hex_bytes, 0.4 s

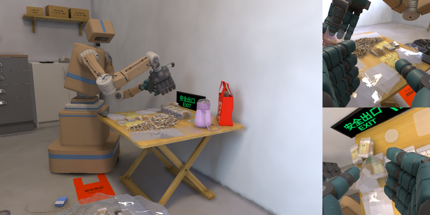R 40 201 1712, 36 74 57, 33 47 -82, 48, tips 0 -45 180, 43 29 184, 14 29 184, -14 29 184, -43 29 184. L -90 235 1891, -5 11 -99, -100 0 5, 75, tips 0 52 180, 43 -49 184, 14 -49 184, -14 -49 184, -43 -49 184. Camera 883, 0 20 98, 100 -1 0

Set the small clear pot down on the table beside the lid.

AFC9F0A5C58268D47DC8680080080080080080080080080080080080080080080080B90566C8A377D7EF851800800800800800800800800800800800800800800800
